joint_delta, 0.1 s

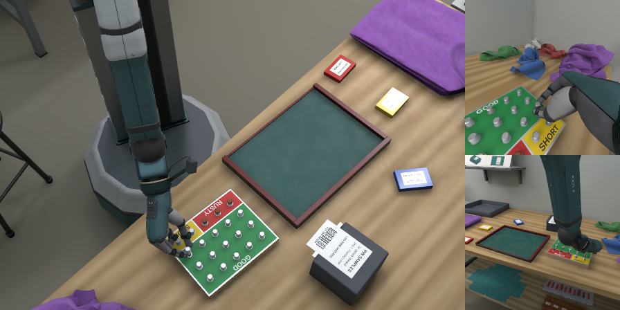R joints 10 80 84 -34 49, 702 -80 52, 44 38 -81, 68 -74 1, 1, tips 14 36 124, 16 59 125, 7 44 65. Torso joints 840. Camera 1164 -145 1133, -50 19 -84, 38 93 -1

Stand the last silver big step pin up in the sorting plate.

R500506493501500499t501504499i500496499m500500501
